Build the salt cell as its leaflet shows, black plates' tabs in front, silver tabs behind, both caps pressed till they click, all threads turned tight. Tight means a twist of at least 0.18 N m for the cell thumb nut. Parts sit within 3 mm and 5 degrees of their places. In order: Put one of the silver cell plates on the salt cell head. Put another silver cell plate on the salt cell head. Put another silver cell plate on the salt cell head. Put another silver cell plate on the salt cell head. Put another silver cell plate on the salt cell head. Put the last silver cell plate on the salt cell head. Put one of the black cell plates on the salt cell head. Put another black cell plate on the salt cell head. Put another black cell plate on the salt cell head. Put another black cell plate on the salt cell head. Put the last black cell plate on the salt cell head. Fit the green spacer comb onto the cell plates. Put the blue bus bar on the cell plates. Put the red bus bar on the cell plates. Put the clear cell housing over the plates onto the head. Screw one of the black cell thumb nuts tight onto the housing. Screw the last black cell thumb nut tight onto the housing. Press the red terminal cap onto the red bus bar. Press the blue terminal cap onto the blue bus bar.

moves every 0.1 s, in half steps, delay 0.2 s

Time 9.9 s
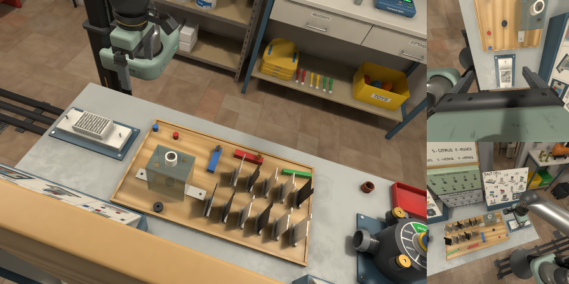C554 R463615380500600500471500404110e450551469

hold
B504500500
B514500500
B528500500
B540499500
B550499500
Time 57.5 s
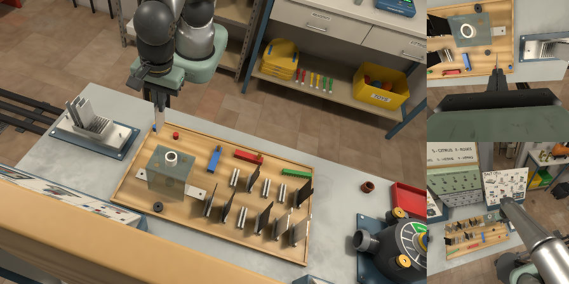C554 R474632367501600499404502529001e502536445

R399506530
R403508531
R405512531
R411518528
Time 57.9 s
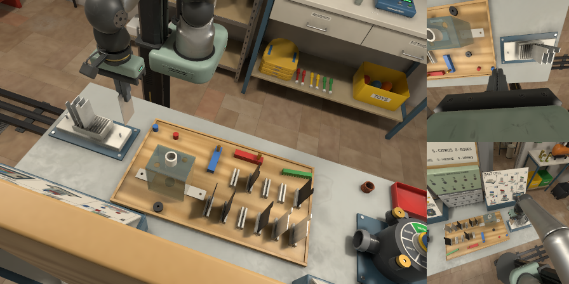C554 R451633374503600499405503530001e496537443

R418526525
R426536522
R439548520
R458550514
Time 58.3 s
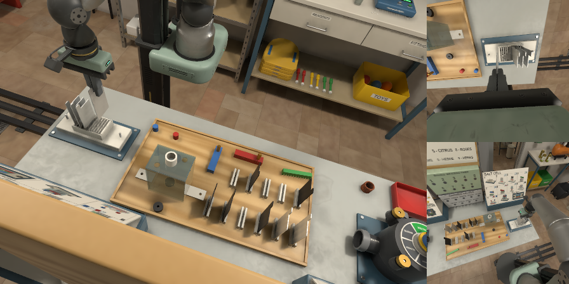C554 R432638380503600499405503530001e489539438

R479546507
R492534503
R498518500
hold
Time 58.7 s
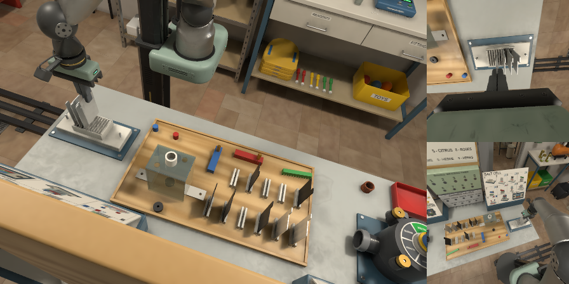C554 R424649383503600499405503530001e484543432

R500500500
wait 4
R500502500
R500506500
R500508500
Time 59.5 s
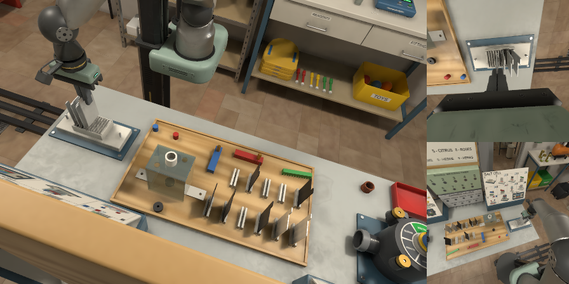C554 R424650383502600499405503530001e483544431

R498508498500502500500
R498510498
R500512498
R500510500
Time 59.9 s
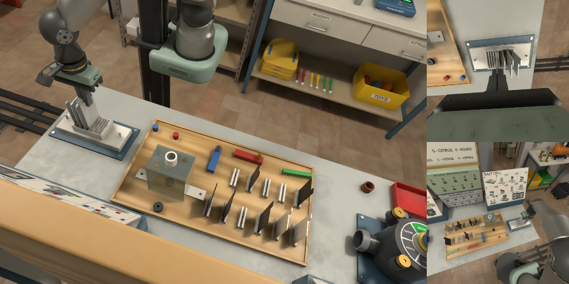C554 R424652382502600499405503531001e483545430

R500510500
R500510500
R500510500
R500510500
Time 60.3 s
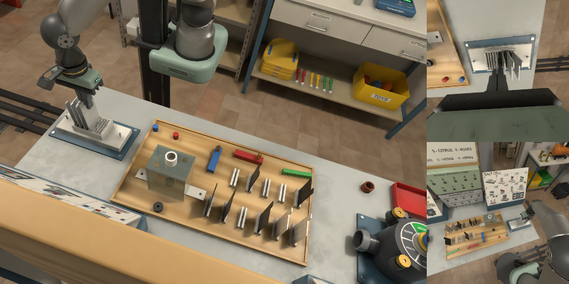C554 R424654382502600499405503531001e482546429

R500510500
R500510500
R500510500
R500508500
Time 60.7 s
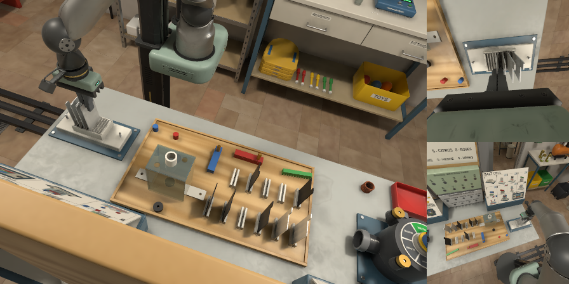C554 R424657382502600499405503531001e482546428

R500508500
R500506500
hold
hold
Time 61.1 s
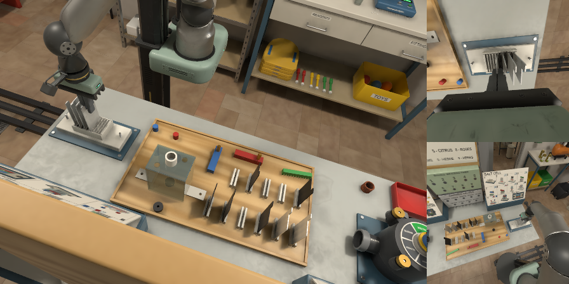C554 R424658382502600499405503531001e482547427

R500502500500500498510
R500502500500500498507
hold
hold
R498492500
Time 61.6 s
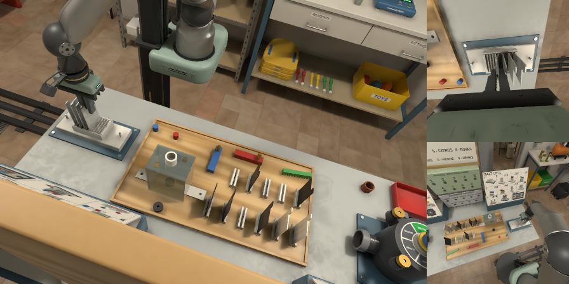C554 R424659382503600500405503530006e481547426

R498480502
R498468502
R498456500
R506446497500496500500
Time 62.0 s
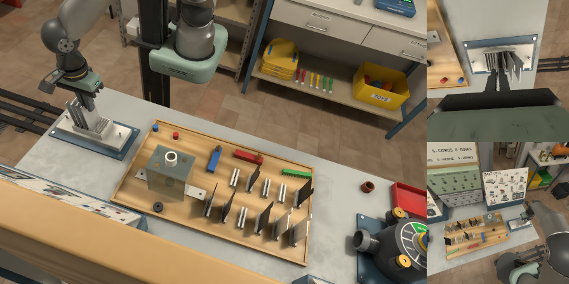C554 R424656382503600499405503531006e481547427

R517434492500490500500
R539438481500476502500
R567454467500456502500
R587474456500444500500
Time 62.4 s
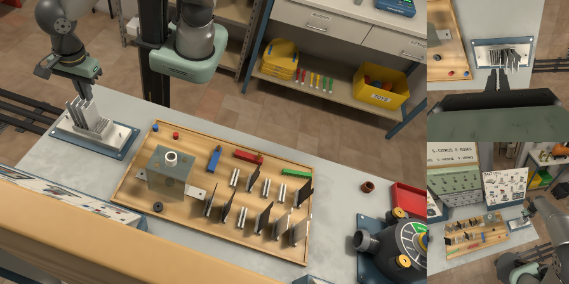C554 R426643381503600499403503525006e484543433

R594492453502440500500
R596502453502438500500
R597504453500438500500
R595506455498438500500
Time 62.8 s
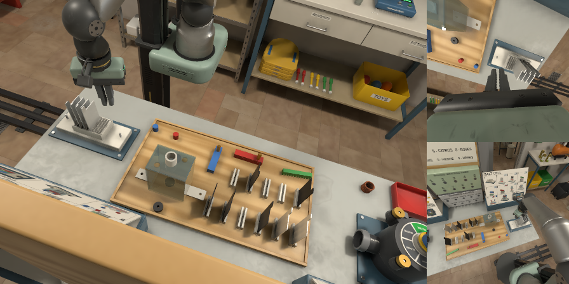C554 R445638371502600501402502482006e490540437

R596506453498438500500
R596506453500438500500
R595504455500438500500
R593504455500438500500
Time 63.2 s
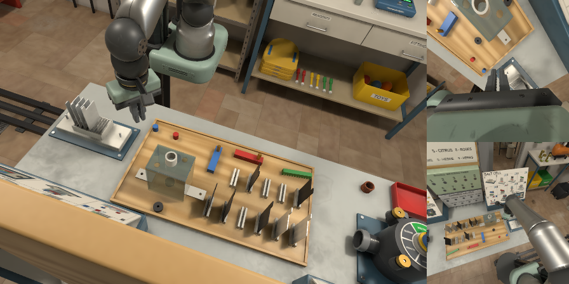C554 R467639361501600501421502438006e495540436

R596506453500438500500
R596506453498438500500
R595506455498438500500
R593504455500440500500
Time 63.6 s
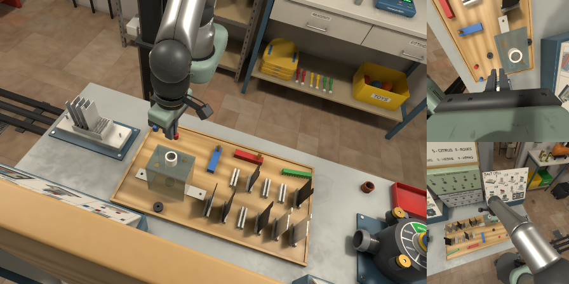C554 R488640351500600502459502409006e500543431

R596504453500438500500
R596506453498438498500
R596506453498438498500
R596506453498438500500
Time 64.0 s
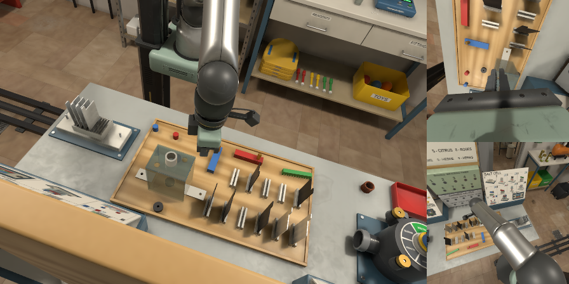C554 R509641340500600502507502400006e505548424

R596504453498438500500
R596504453498438500500
R594506453500440500500
R593506455500440500500
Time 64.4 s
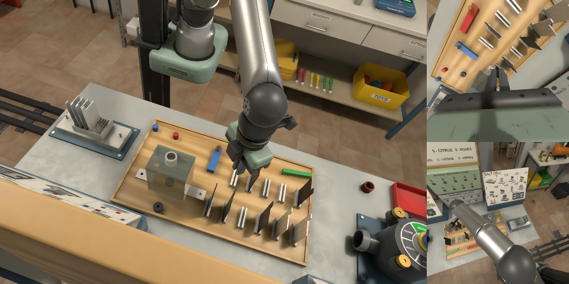C554 R530642330499600501553501415006e511556415

R593506455498440498500
R589510456498444498500
R583518457500448500500
R564526465500460500500
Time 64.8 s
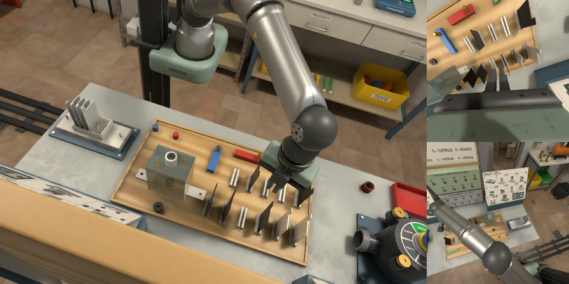C554 R551643319500600500585500448006e519570404

R538530477498476498500
R518524486498490498500
R507514493
R502506498500500500500
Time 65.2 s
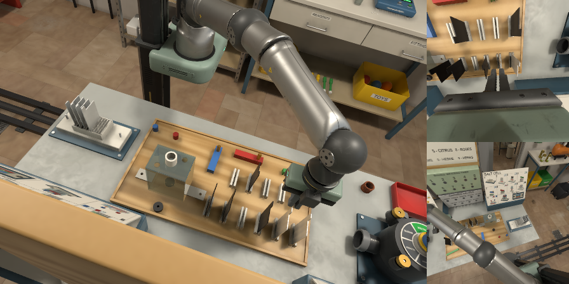C554 R563649313500600500596500472006e527589396

hold
hold
hold
R498508500500500500516
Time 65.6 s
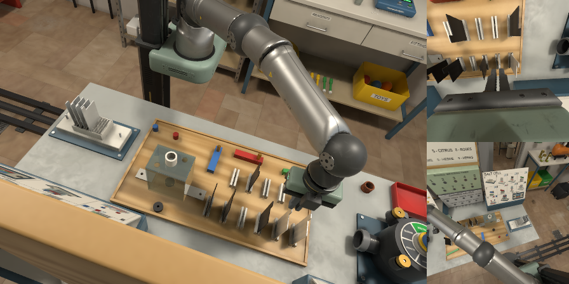C554 R564650312500600500596500472006e528592395

R498518500
R500526500
R500530502
R500532502
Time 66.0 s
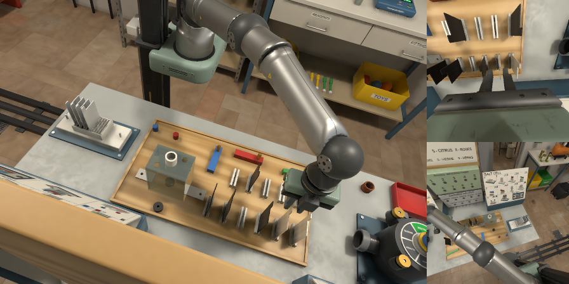C554 R563653312500600500596500472022e528592395

R500530500
R500526500
R500520500
hold
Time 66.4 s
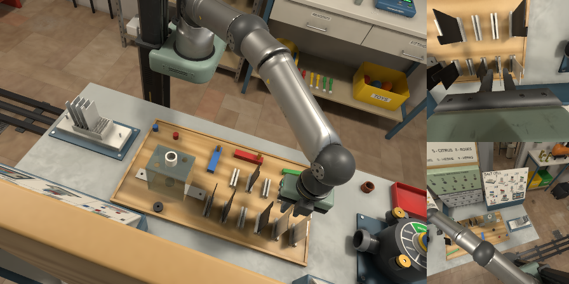C554 R563660313500600500596500472022e527592395

hold
R500500500
hold
R500500500500500500478
hold
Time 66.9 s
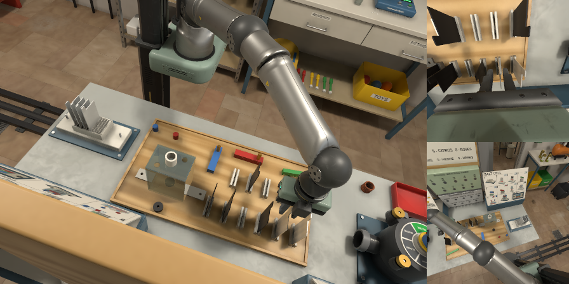C554 R563662313500600500596500472022e527593395

hold
hold
R500498500
R500488500
R500476500
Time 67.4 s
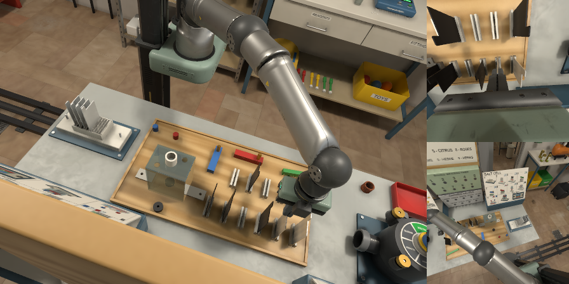C554 R563662313500600500596500472001e527593395

R500466500
R500456502
R497444510
R494430517
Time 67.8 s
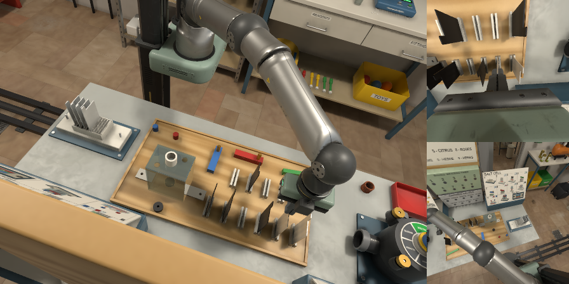C554 R563657313500600500596500472001e527592395

R488414525
R484404528500502500500
R477402531500506500500
R469406534500514500500
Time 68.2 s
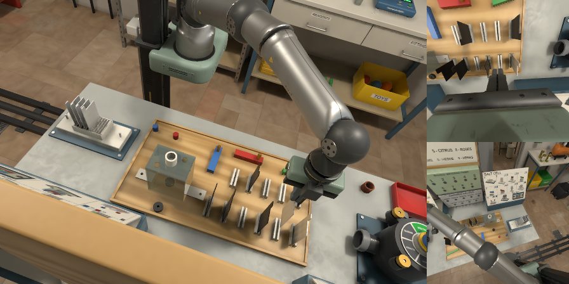C554 R562642316500600500596500472001e526583399

R454414540500524500500
R441426544500532500500
R429444545502544500500
R417462545502554502500
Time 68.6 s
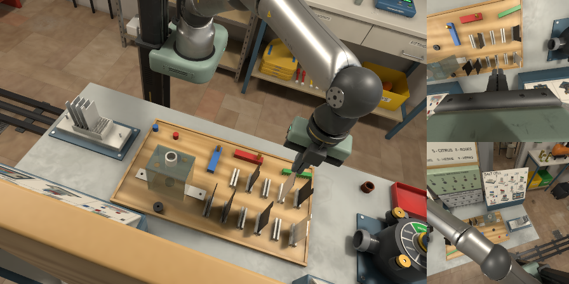C554 R555621324500600500592500461001e520566408

R407480543502560502500
R405496543502564500500
R404512539500564500500
R402520537500566500500
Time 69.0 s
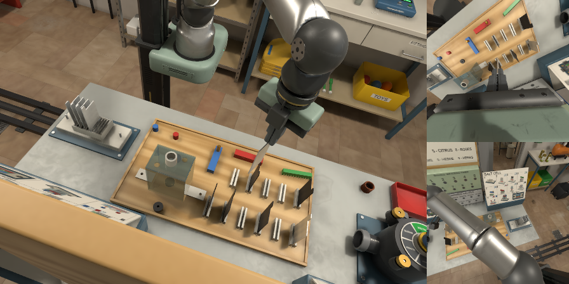C554 R537612334500600500570500429001e511551421

R404522537502566500500
R404526535502566500500
R406526535502564502500
R404526537502564502500
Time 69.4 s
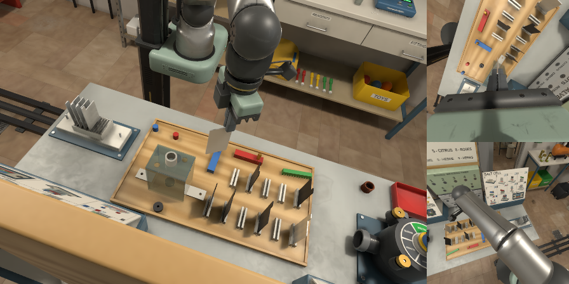C554 R515616343500600501526501404001e504543431

R404526537500566500500
R404526537500566500500
R404524535502566500500
R406524535502566500500
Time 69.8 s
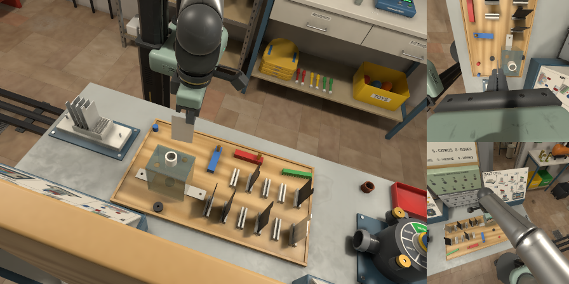C554 R494622351500600501476501403001e500539437

R406526535500564500500
R404526537500564500500
R404526535502566500500
R406526535502564500500
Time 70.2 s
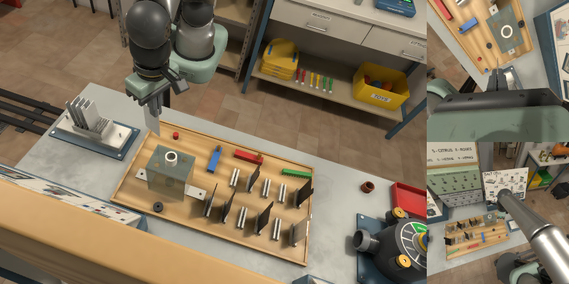C554 R473628359501600501431502427001e496538440

R408528536500562500500
R410526534500562500500
R415528532500558500500
R421530529500554500500
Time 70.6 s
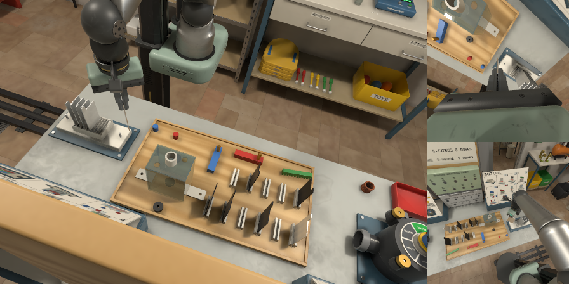C554 R452634367502600501405502469001e491539439

R425530528500552500500
R434532525500546500500
R451532517500532500500
R470530510500520500500
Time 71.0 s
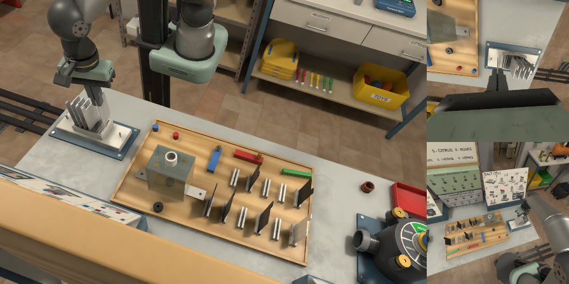C554 R434640374503600500401503513001e486542434

R487520506
hold
R500502500
hold
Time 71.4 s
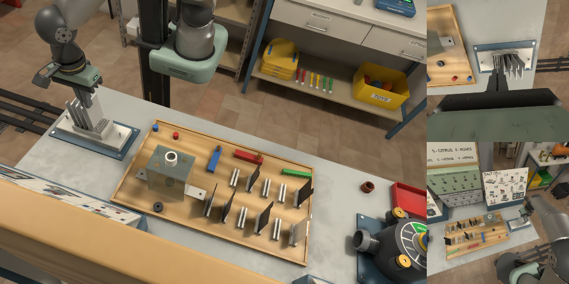C554 R426647377503600499405503530001e483544430

hold
hold
hold
hold
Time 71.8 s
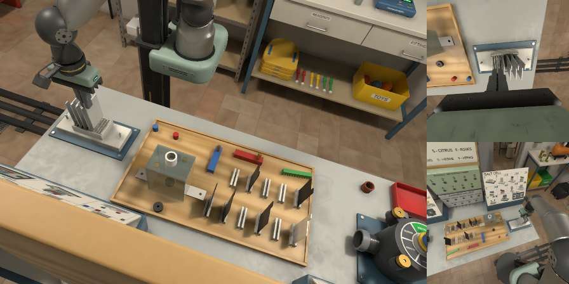C554 R426647377503600499405503530001e483544430

R500504500500502500500
R500508500
R500510498
R500510498
R500510500
R500510500
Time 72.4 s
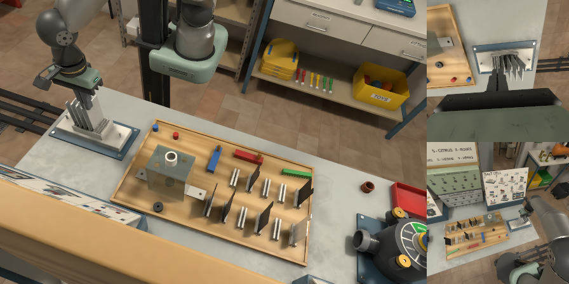C554 R426648376503600499405503530001e483545430

R500510500
R500510500500500502500
R500510500
R500508500
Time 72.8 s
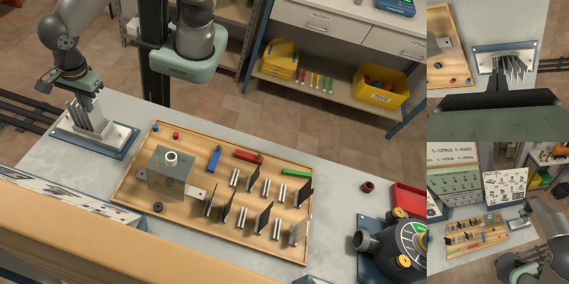C554 R426651376503600499405503530001e482546428

R500508500
R500510500
R500510500
R500510500
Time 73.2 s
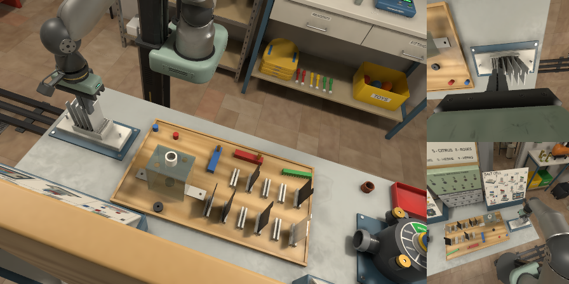C554 R426653376502600499405502531001e482546428

R500508500
R500506500
hold
hold
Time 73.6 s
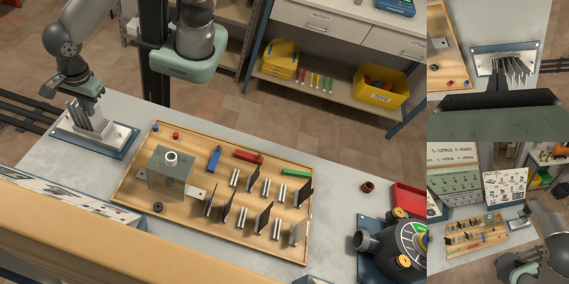C554 R426655376502600499405502530001e482547427

R500500500500500500510
R500500500500500500506
R500498500
R500488502
